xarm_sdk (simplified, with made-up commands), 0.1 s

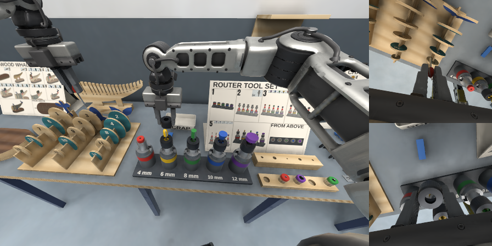R 466 -25 174, 0 0 -100, -28 -96 0, 39. L 547 244 287, 0 0 -100, -8 -100 0, 10. Base. Camera 122 -18 461, 73 -16 -66, -21 -98 0
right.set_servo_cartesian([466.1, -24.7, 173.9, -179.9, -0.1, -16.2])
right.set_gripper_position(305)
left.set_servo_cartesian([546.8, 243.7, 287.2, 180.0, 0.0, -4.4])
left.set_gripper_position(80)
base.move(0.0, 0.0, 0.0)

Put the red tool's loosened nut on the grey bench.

right.set_servo_cartesian([473.4, -38.5, 169.9, -179.9, -0.1, -26.2])
right.set_gripper_position(1)
left.set_servo_cartesian([546.7, 243.7, 287.3, 180.0, 0.0, -4.4])
left.set_gripper_position(0)
base.move(-0.2, 0.0, 0.0)
